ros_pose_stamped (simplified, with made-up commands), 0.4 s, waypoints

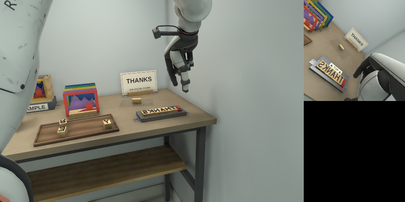R 692 -291 940, 5 -16 -99, 97 26 0, 44, tips 21 21 176, 22 112 178, 9 62 105, -14 57 94, -30 56 85. Camera -68 -178 1125, 95 -1 -31, -2 -100 -4
pose: {position: {x: 0.6918, y: -0.2907, z: 0.9396}, orientation: {x: 0.606, y: 0.791, z: -0.048, w: 0.067}}
gripper: {position: 0.0443}
thumb: {thumb_x: 0.0213, thumb_y: 0.0211, thumb_z: 0.1765}
index: {index_x: 0.0216, index_y: 0.1116, index_z: 0.1780}
middle: {middle_x: 0.0093, middle_y: 0.0620, middle_z: 0.1054}
ring: {ring_x: -0.0139, ring_y: 0.0570, ring_z: 0.0935}
little: {little_x: -0.0300, little_y: 0.0557, little_z: 0.0848}

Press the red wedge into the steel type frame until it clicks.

pose: {position: {x: 0.6639, y: -0.2770, z: 0.9843}, orientation: {x: 0.594, y: 0.781, z: -0.119, w: 0.154}}
gripper: {position: 0.0442}
thumb: {thumb_x: 0.0213, thumb_y: 0.0213, thumb_z: 0.1764}
index: {index_x: 0.0216, index_y: 0.1117, index_z: 0.1780}
middle: {middle_x: 0.0092, middle_y: 0.0619, middle_z: 0.1055}
ring: {ring_x: -0.0139, ring_y: 0.0565, ring_z: 0.0934}
little: {little_x: -0.0305, little_y: 0.0557, little_z: 0.0840}
